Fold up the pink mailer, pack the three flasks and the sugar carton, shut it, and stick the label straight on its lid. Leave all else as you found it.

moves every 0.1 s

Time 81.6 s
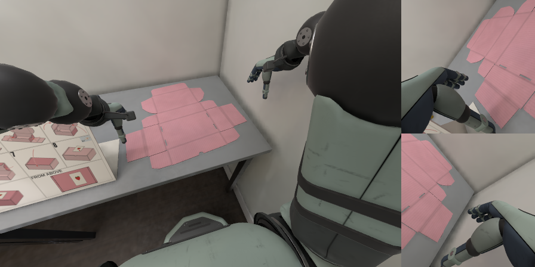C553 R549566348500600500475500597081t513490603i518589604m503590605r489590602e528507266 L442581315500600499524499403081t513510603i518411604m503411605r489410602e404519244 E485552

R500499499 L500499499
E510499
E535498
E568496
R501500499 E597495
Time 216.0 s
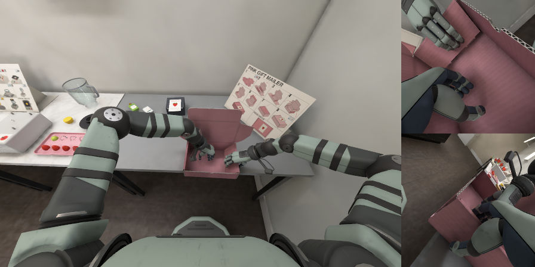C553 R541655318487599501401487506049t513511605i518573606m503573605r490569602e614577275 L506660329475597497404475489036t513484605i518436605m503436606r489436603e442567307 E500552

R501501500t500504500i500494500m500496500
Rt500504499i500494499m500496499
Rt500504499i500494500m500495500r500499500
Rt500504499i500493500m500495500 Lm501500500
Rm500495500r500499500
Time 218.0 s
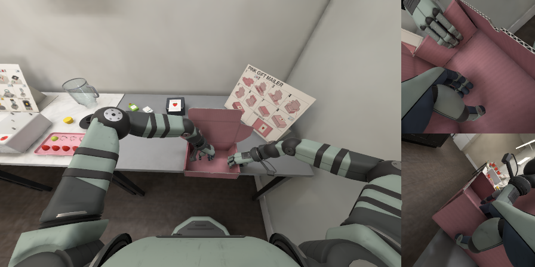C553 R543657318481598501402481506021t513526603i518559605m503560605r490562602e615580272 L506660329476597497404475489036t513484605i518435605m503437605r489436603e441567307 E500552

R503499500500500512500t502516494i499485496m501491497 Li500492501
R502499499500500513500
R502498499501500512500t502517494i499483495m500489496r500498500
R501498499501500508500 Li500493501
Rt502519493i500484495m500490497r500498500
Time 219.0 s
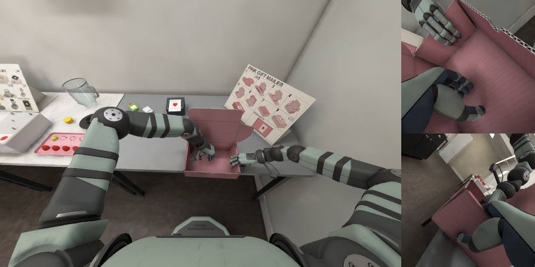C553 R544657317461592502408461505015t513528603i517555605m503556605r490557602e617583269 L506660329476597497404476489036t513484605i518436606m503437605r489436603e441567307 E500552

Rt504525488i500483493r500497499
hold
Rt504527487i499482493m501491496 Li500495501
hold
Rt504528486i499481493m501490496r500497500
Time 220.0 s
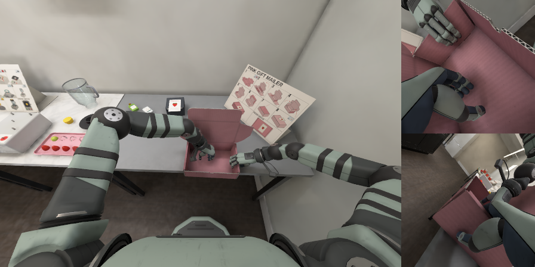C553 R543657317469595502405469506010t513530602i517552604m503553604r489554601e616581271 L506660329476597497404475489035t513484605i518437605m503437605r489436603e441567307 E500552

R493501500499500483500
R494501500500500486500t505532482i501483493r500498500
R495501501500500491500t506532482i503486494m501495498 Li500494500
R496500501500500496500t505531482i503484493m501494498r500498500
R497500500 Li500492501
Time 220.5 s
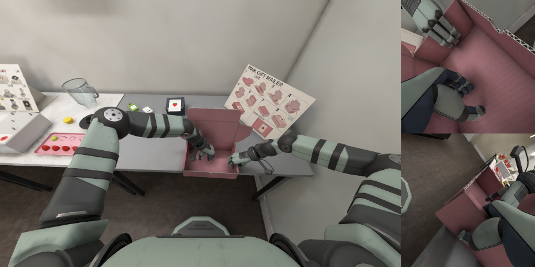C553 R543658318492600501400492506004t513532602i515548604m504549603r489551601e613577276 L506660329475597497404475489034t513484605i517439605m503438605r489436603e441567307 E500552

R498500500500500502500m500493498r500498500 Li500491501m500499500
R499500500500500505500e503508496
R500499500501500508500 Li501490501m501498500
R500499500501500510500r500498500
R501499500501500512500
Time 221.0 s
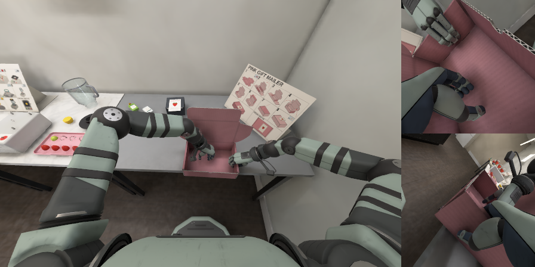C553 R543657317483598501402482506004t512533602i514548604m503549604r489550601e615579273 L506659329475597497404475489034t513484605i517439605m504437605r489436603e441567307 E500552

R501498500501500512500r501497499 Li501489501
R501498500501500511500
R501498500500500511500t505530483i503482492m500492496r501496498 Li501489501m499499501
R502498500501500512500 Li501489501
R502498500501500511500 Lm499500501
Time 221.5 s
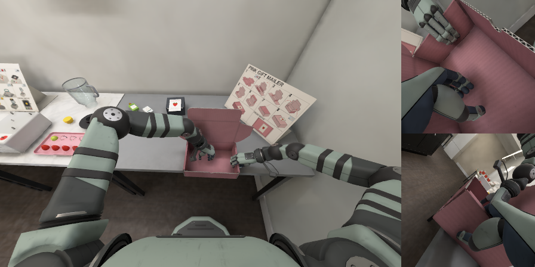C553 R544657317466594502406466506005t512530603i515547603m503547604r490549601e617582269 L506659328476597497404475489035t513484605i518437605m503436605r489436603e442567307 E500552

Rt505533481i502485493m501496497r500498500
hold
hold
R500498499500500507500 Li499490501
Ri502486494m500496498r500497499 Lm500500499
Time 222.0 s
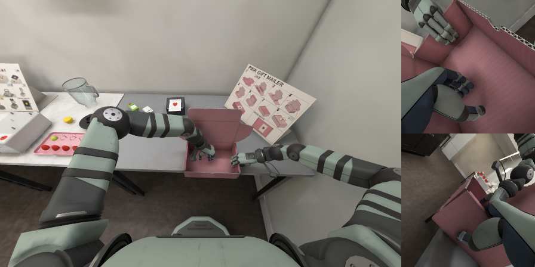C553 R544657318465594502407465506005t512530603i515547603m504548603r490549601e617582269 L506659328476597497404476489036t513484605i518436606m503436606r489436603e442567307 E500552

Li499491500
Ri501487495
Ri498490496r500496498 Li499491500
R499499498500499503500t504530485i497494498m500498499r500497499
R498501498500499497500t503526488i498495499m500499500r500498499
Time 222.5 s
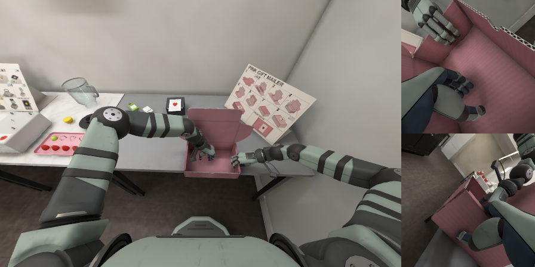C553 R544656318466594502406466507005t513530603i519547603m504548604r490549601e617582269 L506659328476597497404475490036t513484605i518436605m503437605r489436603e442567307 E500552

R498503499500499492500t503523490i499495499 Li499492501m500500501
R497505499499499491500t503520491m500499499
R497508499499499493500t502518492i499494498
R497510498499500496500t502516493i499495498m500498499
R497511498499500497500t502515494
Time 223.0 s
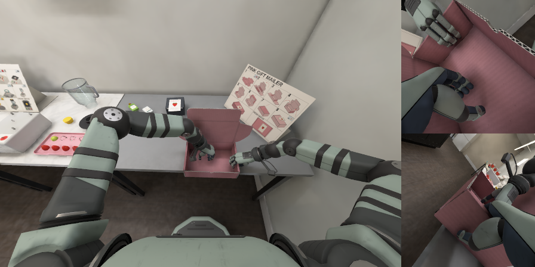C553 R544658318479598502402479506005t513533602i518549605m504550604r490550601e615579273 L506659329475597497404475489035t513484605i517437605m503437605r489436603e441567307 E500552

R498513498499500497500i499491496m500496499r500499500
R498513498499500497500t502514495i499491497
R497511498
R497507498499500498500t502513495i499492497 Lm501500500
R497501498499500497500m500497499
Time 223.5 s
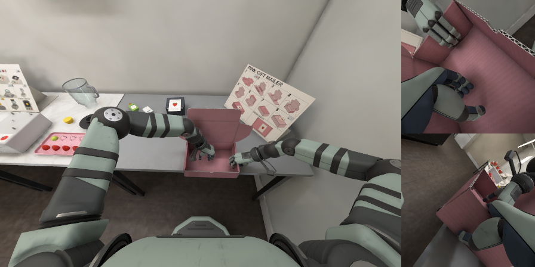C553 R544658319482598502402482506004t513533602i517549604m504550604r489551602e614579274 L506659329475597497404475489035t513484605i517437605m503437606r489436603e441567308 E500552

R497497499499500496500
hold
Lm500500499
hold
R498499499 Lm499500500
R499499499
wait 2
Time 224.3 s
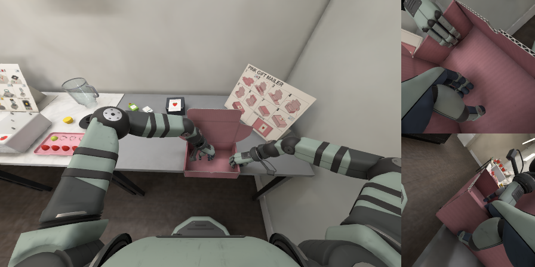C553 R544658318486599501401486506005t512532602i517549604m503550605r489551602e614578274 L506659328476597497404475490035t513484605i518437605m503437605r489436603e441567307 E500552

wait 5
Rt502511496i500494498
Rt501504499i500498500m500499500r500499500
Rt500499500i500501500m500501500r500501500
hold
Rt500499500m500501500r500501500
R500500500i500501500m500502500r500502500
Rt500498500i500503500m500503500r500504500
Rt501493500i500507500m500506500r500507500
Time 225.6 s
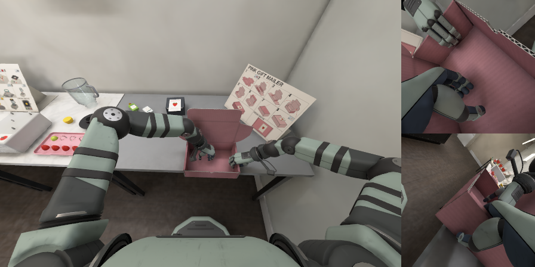C553 R544658318486599501401486506011t512529603i517552605m503553605r489554602e614578274 L506659328476597497404475489035t513484605i517437605m503437605r489436603e441567307 E500552

Rt501492501i500508500m500506500
Rt501493501i501505500
Rt500496501
Ri501500501r500501500 Li500490501
Rt500498501
hold
L496504499t500498500i500497501m500502500r500503500
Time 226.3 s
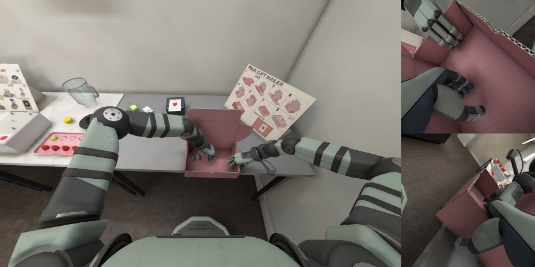C553 R544658318486599501401486506026t513520605i518559606m503558605r489559602e615578274 L506659329476597497404475489035t513484605i518437606m503437605r489436603e441567307 E500552

L494495500503501500500t500495500i500504500m500505500r500506500
R499500500t500499500i500501500m500502501r500501500 L492486502506502497500t500495500i500506500m500509500
R498497504504501499500t500498500i500503500m500503501r500503500 L490485504509503493500t500495500i500508499m500505500r500506500
R498495508508502498500 L487490504512504491500t500495500i500507500m500505500r500506500
R499493514512503498500m500502500 L485495504513504489500t500495500i500506500m500503500
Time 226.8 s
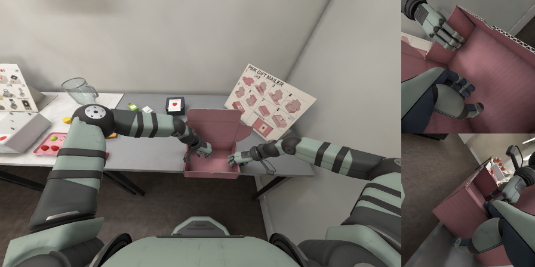C553 R544657319487599507401487506030t512518605i518561606m503561606r489562602e615577272 L502655330484598510402485491022t513478605i518443605m503444605r489444603e431564304 E500552

R499493519514503497500 L486496505513504489500t500499500i500501500m500501500
R500493522516504497500 L487497506514505489500t501490497i500506498m500504499
R500494523517504497500 L487498507514505489500t500499500i500501500m500501500
R500495525514503498500 L488498511512504491500t500494498i500504499m500502499
R502496527510502498500 L491498517509503493500t500491497i500506498m500503499
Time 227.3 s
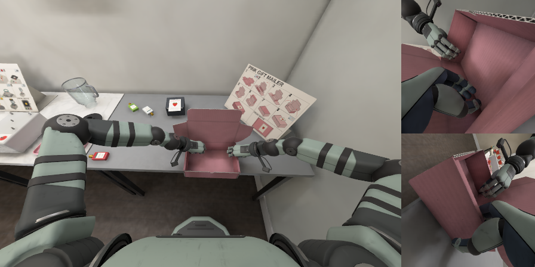C553 R544654332493594533401489510031t512518605i518561606m503562606r489562602e615577272 L497653335504594533400505498012t513472604i518448605m503448605r489447603e415568300 E500552

R509497527506502499500 L503499522505502495500t499502500i500499500m500499500e500512501
R516499527 L515500525t499504502m500499501
R521500526501500500500 L522500525
R522500526e493502510 L522499526t500503501
R520499525r500499500e492502509 L520499524500499500500
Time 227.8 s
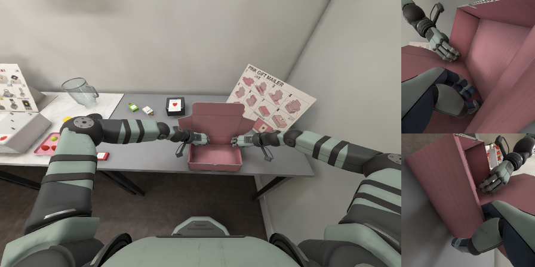C553 R552653346494592538401490510032t512518605i518561606m503562606r489563602e613577276 L503653347509592537400510500013t512473605i518448605m503447605r489447603e423572303 E500552

R517499522e492503511 L517499522
R510499513 L510499513
R504496503t500499500 L503496503t500502500i500498500m500498500r500498500
R499480489t500496500i500504500m500504500r500504500 L499480489t500505500i500495500m500495500r500495500
R498461479 L498461478t500509500i500492500m500491500r500492500
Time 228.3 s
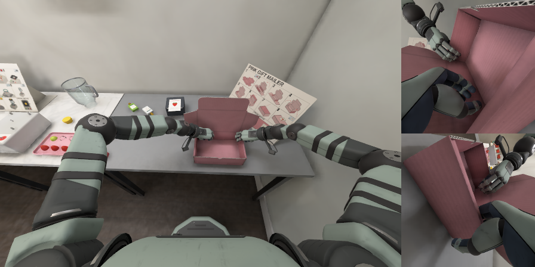C553 R558650351494592538401490510033t512517605i518562606m503563606r489563602e612575276 L509650353509592537400510499017t512475604i518446605m503446605r489445603e428571304 E500552

R498452472 L498452472t500511500i500489500m500489500r500490500
R498455472t500498500 L498455472r500492500e485473491
R499473483 L499473483
R499491495 L499491494
hold
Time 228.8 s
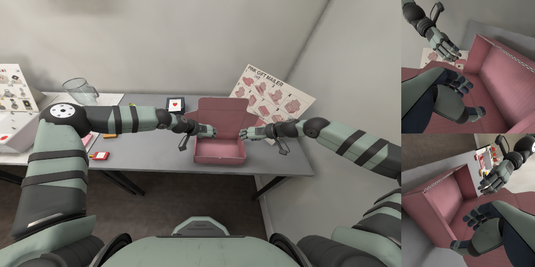C553 R558633343495592539401490510040t512513605i518565606m503566606r489566602e618569268 L508633344509592538400510499039t512486604i518435605m503435605r489435603e422559302 E500552

hold
hold
R499498497
L498498498
L498498498
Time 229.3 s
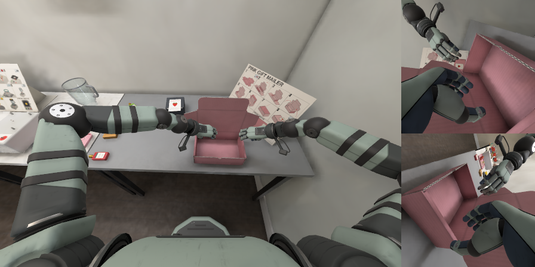C553 R558633342495592538401490510040t512513605i518565606m503566606r489566602e618569267 L508633344509592537400510499039t512486604i518435605m503435605r489435603e421559301 E500552

L498499499
hold
hold
hold
R496497495498501500500t500498500i500502500m500502500r500502500 L477499497499493500500t500503500i500498500m500498500r500497500
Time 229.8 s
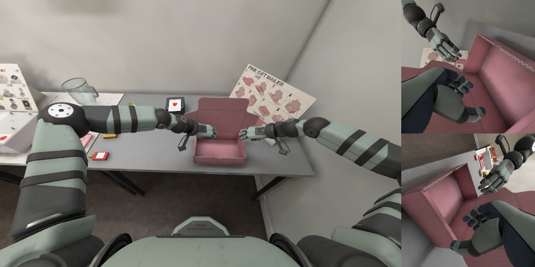C553 R557633342495592538401490510040t512513605i518565606m503566606r489566602e618569267 L507633343508592537400510498039t512486604i518435605m503435605r489434603e421559301 E500552

R492494491497503501500t500494500i500506500m500505500r500505500 L454500496498486500500t500506500i500494500m500494500r500494500
R489492488496504501500t500491500i500509500m500508500r500509500 L442500495498483499500t501509500i500491500m500491500r500491500
R490493487496505501500t500489500i500511500m500510500r500511500 L444500495498483499500t501511500i500489500m500489500r500489500
R492494488496505501500t500490500i499509500m500510500r500510500 L445500495498482499500t500510500i500490500m500490500r500490499e464504475
R493494489496504501500 L447500496498483500500t500507500i500494500e465505473
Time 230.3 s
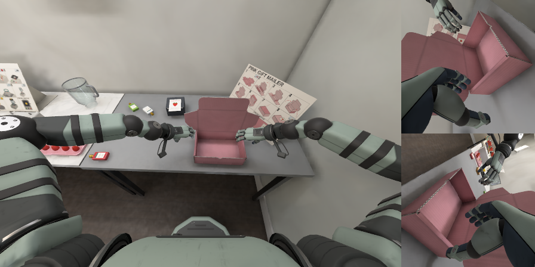C553 R554630337495594532402489518062t512502605i518577606m503577606r489578602e620568265 L481633342499594535405510470062t513498604i518423605m503423606r489422603e402558290 E500552

R492494489495504501500 L446500496497483500500e467505471
R492494489496504501500 L446500496497483499500
R491494489496504501500 L444500496498482499500
R491494489496504501500 L444500496498482500500
R492494489496505501500 L446500496498483500500
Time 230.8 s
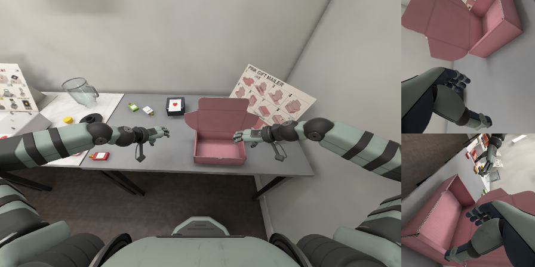C553 R549627331495597524404489527069t512499605i517579606m503580606r489580602e620567264 L449634340489595528422509439069t513501604i518420605m503420605r489419602e386561273 E500552

R493494489496505501500 L446500496497483499500
R493494489496504501500e500501500 L446500496497483499500
R492494489496504501500 L445500496498482500500
R492494489496504501500 L446500496498483500500
R492494489496504502500 L446499496497483500500
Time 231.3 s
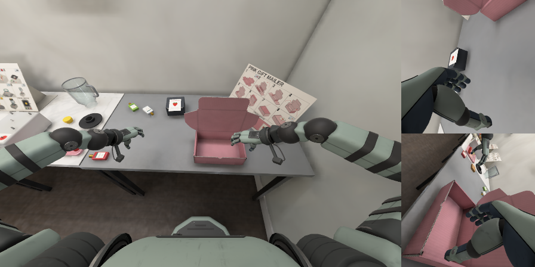C553 R545624326495598517407489536069t512499605i517579606m503580606r489580602e620566264 L420633338483597519445507417069t513501604i518420605m503420605r489419602e377566256 E500552

R492494489496504502500 L446500496497482500500
R493494489496505501500 L446500496498482500500
R493494489496504501500 L446500496498483500500
R492494488496504501500 L446499496498483499500
R493494489496504501500 L446499496497483499500
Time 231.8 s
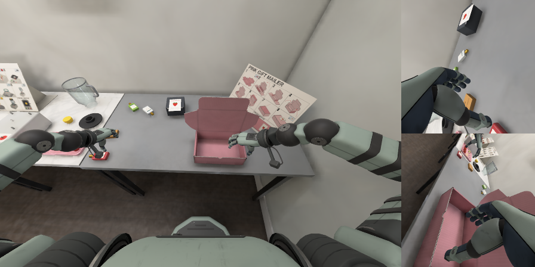C553 R541621320494599511410490543069t512499605i517579606m503580606r489580602e620565264 L393634337480597510471504404069t513501604i518420605m503420605r489419602e374572245 E500552

R493494489496504501500 L446499496497483500500
R493494489495504502500 L446500497498483500500
R493495489496504501500 L449500497498483500500
R496497493498503501500 L469499497499490500500
hold
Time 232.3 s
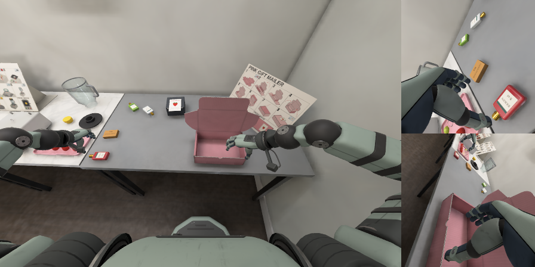C553 R538619315492600505414491550069t512499605i517579606m503580606r489580602e620563264 L368634335480598500499500400069t513501604i518420605m503420605r489419602e374572244 E500552

L500499499500499501500
hold
L502499499
hold
hold
R500499498 L501499499
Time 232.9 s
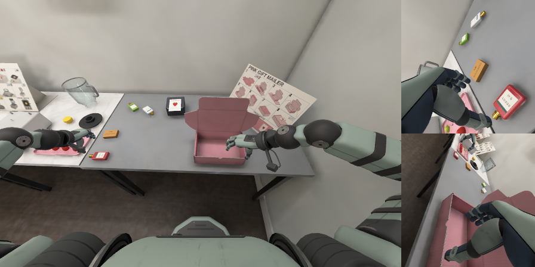C553 R537619315492600505414491550069t512499605i517579606m503580606r489580602e620563264 L368634335479598500499500400069t513501604i518420605m503420605r489419602e374572244 E500552

R500498498 L502499500
hold
L502499500
hold
hold
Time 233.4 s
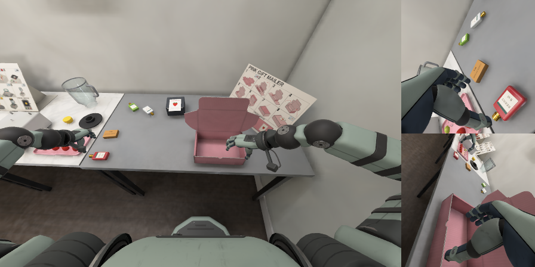C553 R537619315492600505414491550069t512499605i517579606m503580606r489580602e620563264 L368634336479598500499500400069t513501604i518420605m503420605r489419602e374572244 E500552

L499520498
L497541498500499500500
L497551498
L498549499t500498500i500502500m500501500r500503500
R501500499 L500537499t500497501
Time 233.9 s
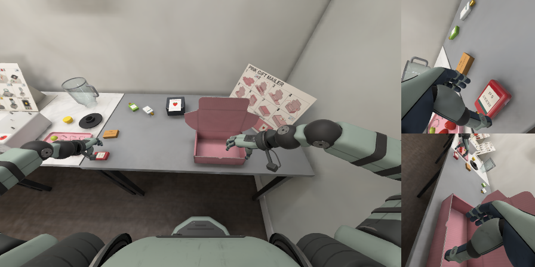C553 R537619315492600505414491550069t512499605i517579606m503580606r489580602e620563264 L367653336479598499500499400068t513501604i518421605m503420605r489420602e375573249 E500552

L501524498t500487501i500507501m500503500
L501511498t500499500i500501500
L500503498t500494500i500504500
Lt500505499i500498500
Lt500502500i500501500m500501500r500503500
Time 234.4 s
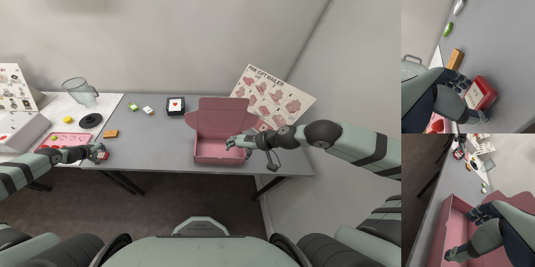C553 R537619315492600505414491550069t512499605i517579606m503580606r489580602e620563264 L367660335479598500500500400060t513496605i518424606m503423606r489422602e375573252 E500552

Lt500499500i500503500m500505500r500506500
L501499500500499500500t500494500i500508500m500508500r500509500
Lt500491500i500510500m500510500r500511500
Lt500495500i500504500m500505500r500506500
Lt500505500i500504500m500505500r500505500
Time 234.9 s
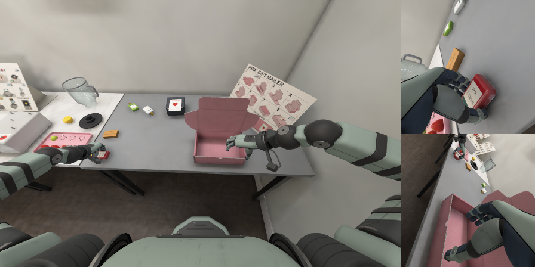C553 R537619315492600505414491550069t512499605i517579606m503580606r489580602e620563264 L367660335479598499501500400046t513491605i518433606m503432606r489433602e375573252 E500552

Lt500495499i500504499m500502499r500505500
Lt501478496i500513497m500506498r500502500
Lt503462490i499520495m501510497
Lt503461487i499522494m501510497r501506499
Lt503463488i499524494m501512498
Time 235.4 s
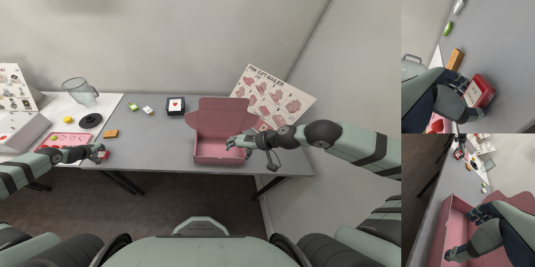C553 R537619315492600505414491550069t512499605i517579606m503580606r489580602e620563264 L367660335479598499501500400040t513488604i517435605m504435604r489435602e375573252 E500552

Lt502467490i500523495r501506499
Lt501472493i500519496m500510498
Lt500478495i500515497m500507498r500503500
Lt500484497i499511498m500505499r500502500
Lt499488499i499508499m500503500r500501500
Lt499491499i500506499m500502500
Lt499493499i500505499r500502500
